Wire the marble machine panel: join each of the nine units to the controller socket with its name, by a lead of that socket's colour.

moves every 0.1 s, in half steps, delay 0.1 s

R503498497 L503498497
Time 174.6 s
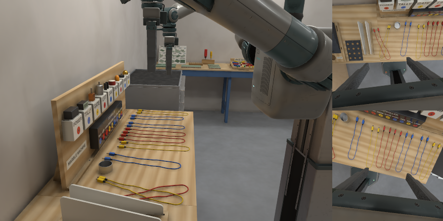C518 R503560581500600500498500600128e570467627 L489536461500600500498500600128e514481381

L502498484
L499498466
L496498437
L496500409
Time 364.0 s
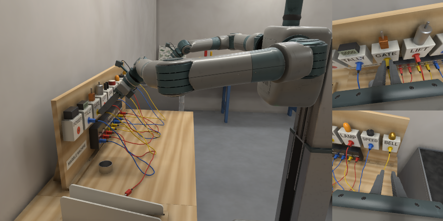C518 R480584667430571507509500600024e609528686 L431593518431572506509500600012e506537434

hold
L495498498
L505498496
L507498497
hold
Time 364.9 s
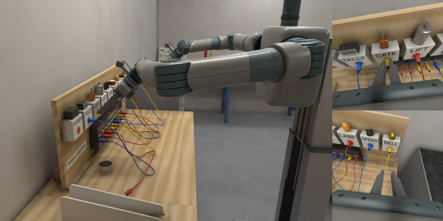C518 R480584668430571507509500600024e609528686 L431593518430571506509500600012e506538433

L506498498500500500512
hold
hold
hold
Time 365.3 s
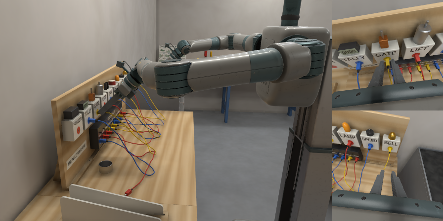C518 R480584668430571507509500600024e609528686 L432593518430571506509500600024e506538433

L511490496
L530474494
L559464485500494500500
L589462470500486500500e503480481
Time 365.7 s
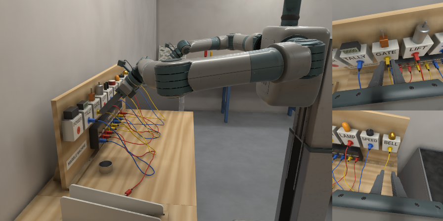C518 R480584668430571507509500600024e609528686 L434591518430571506509500600024e506537432

L611472453500478500500e505486476
L620482434500470500500e508494471
L616496414500466500500e511504468
L600502391500462500500
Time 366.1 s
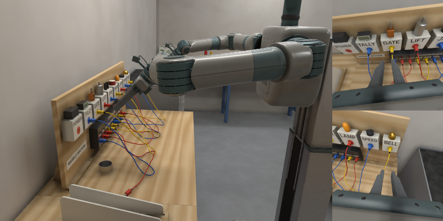C518 R480584668430571507509500600024e609528686 L451587511429571498497499600024e507535428

L579508371500462500500
L562510359499462498500
L550510352499462498500e535510421
L547510349497462499500e539508420
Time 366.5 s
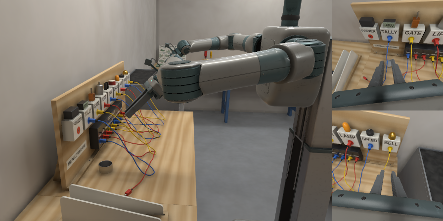C518 R480584668430571506509500600024e609528686 L463588492431571485478499597024e511537419

L544512348497462499500e544506416
L545518350498462501500e545496419
L540534359500460500500e541492432
L535558372500456500500e534508450
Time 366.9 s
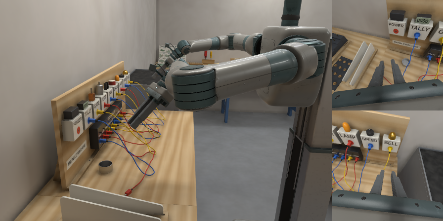C518 R480584668430571507509500600024e609528686 L470590468436571471458500591024e518538405

L525588402499456498500e520538479
L512616435499458498500e506566509
L502632467500460500500e493580535
L497640486500464500500e487586553
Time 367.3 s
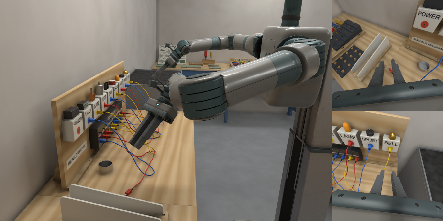C518 R480584668430571507509500600024e609528686 L473604453445571456438500579024e522541399

L494640496500468500500e488586556
L489636500500474500500e492582555
L485620500500482500500e495570547
L482596499501490502500e499554535
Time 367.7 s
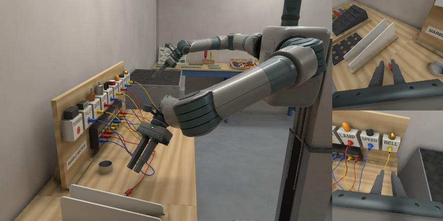C518 R480584668430571507509500600024e609528686 L472626453454571447425501566024e520555407

L485564500
hold
hold
hold
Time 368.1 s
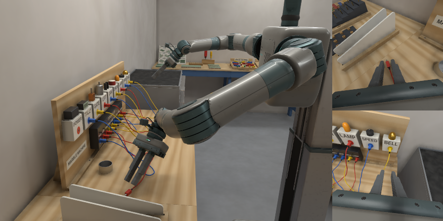C518 R480584668430571507509500600024e609528686 L469637453455571445423500564024e520562411

hold
L499516492500506500500
L497532486500510500500
L495546483
L494544485
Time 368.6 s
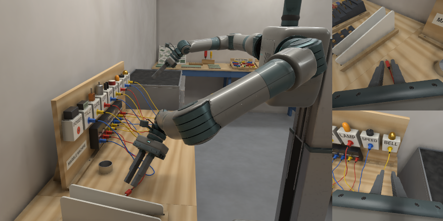C518 R480584668430571507509500600024e609528686 L469639452454571447425500566024e521563411

L496530491
hold
hold
hold
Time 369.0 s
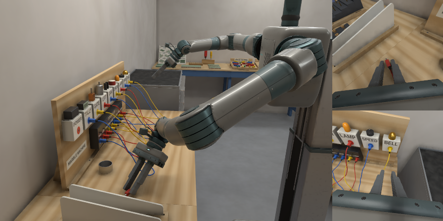C518 R480584668430571507509500600024e609528686 L468645451452571447426500567024e522565410

L501502497500502500476
hold
hold
hold
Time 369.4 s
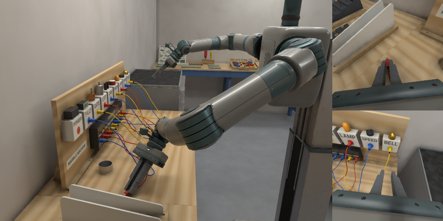C518 R480584668430571507509500600024e609528686 L468645451452570448426500568012e522565410

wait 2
L512480497e498486494
L522456495502502499500e500474483
L530422494502510499500e503454464
L533398495500522500500e509442449
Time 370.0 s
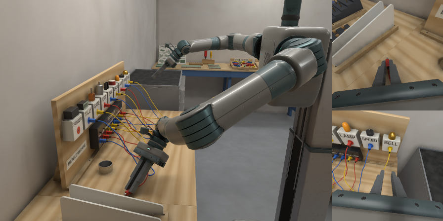C518 R480584668430571507509500600024e609528686 L469643451452570448427500568012e522564409

L526388496500534500500e516430438
L516388498500542500500e521422433
L498396505500546500500
L481404512500548500500
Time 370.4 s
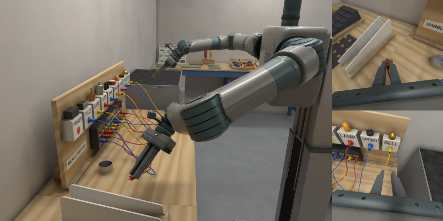C518 R480584668430571507509500600024e609528686 L473626450444571457438500579012e525554399

L460412523500548500500
L443420530500548500500
L430424535500548500500e512438471
L424428537500550500500e512440476
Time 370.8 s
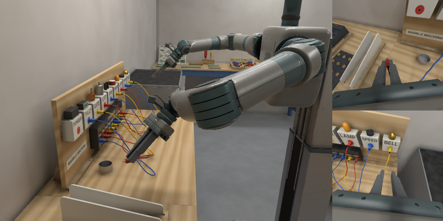C518 R480584668430571507509500600024e609528686 L468612453435571472461500592012e528543391

L422428538501550502500e514442475
L424430537501550502500
L422432538501548502500
L424438535501544502500
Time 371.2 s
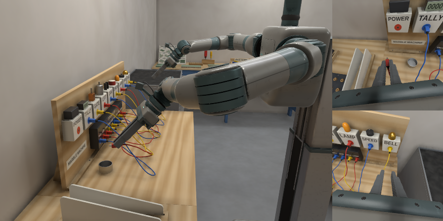C518 R480584668430571507509500600024e609528686 L456601460430571490487500599012e530533388

L429454527500534500500
L438472518
L459488510500510500500
hold
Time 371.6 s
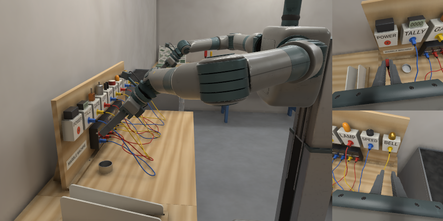C518 R480584668430571507509500600024e609528686 L444593464430571505507501600012e530529387

hold
hold
hold
hold
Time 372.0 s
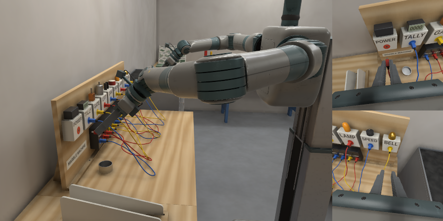C518 R480584668430571507509500600024e609528686 L441593465430571506509501600012e529528388

L482498503e489494511
L463496509e479490523
L444494512
L439496509
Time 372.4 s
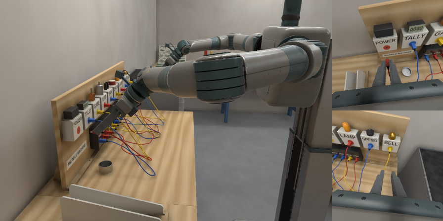C518 R480584668430571507509500600024e609528686 L439593466430571506509500600012e528528389

L444498505
L451498502
L460498501
L464498502501500502500
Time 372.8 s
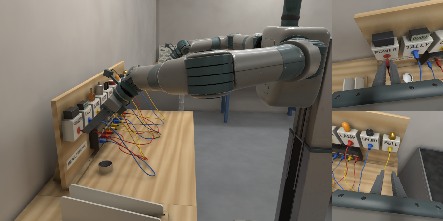C518 R480584668430571507509500600024e609528686 L429593467430571506509500600012e524527394

hold
L476500499
hold
hold
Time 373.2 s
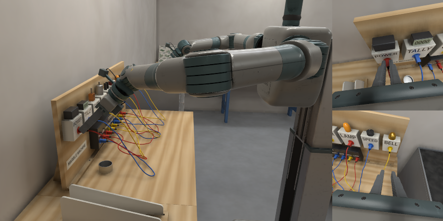C518 R480584667430571507509500600024e609528686 L427592467431572506509500600012e523528396

hold
L497498497
L506498498
L507498497
hold
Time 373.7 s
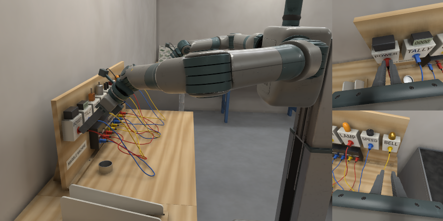C518 R480584668430571507509500600024e609528686 L427593467430571506509500600012e523528396

hold
hold
hold
hold
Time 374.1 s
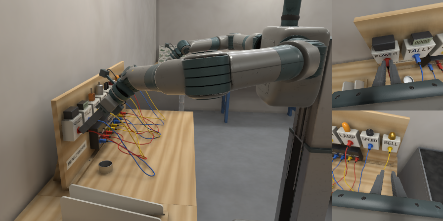C518 R480584668430571507509500600024e609528686 L427593467430571506509500600012e523528395

L506498498500500500512
hold
hold
hold
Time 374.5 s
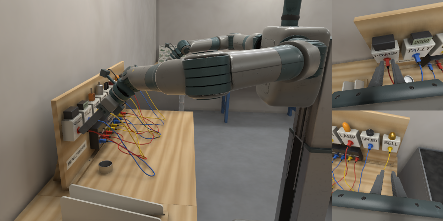C518 R480584668430571507509500600024e609528686 L427592467430571506509500600024e524528395

L512490497e501490497
L528476495e510482487
L555460493e520476475
L589452490e533478459
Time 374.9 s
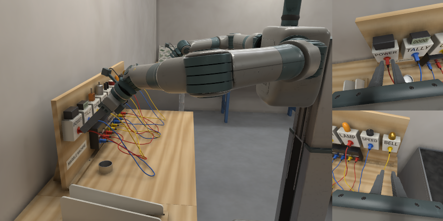C518 R480584668430571507509500600024e609528686 L429591467430571506509501600024e524527395

L614454489e544480448
L630460486e547484446
L634468485502500499500e550486447
L633472487e548490453
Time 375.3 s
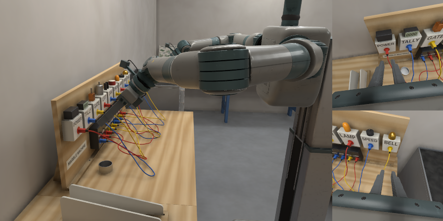C518 R480584668430571507509500600024e609528686 L447584466429570506509500600024e530523387

L620478488e542492459
L598482491
L568486492
hold
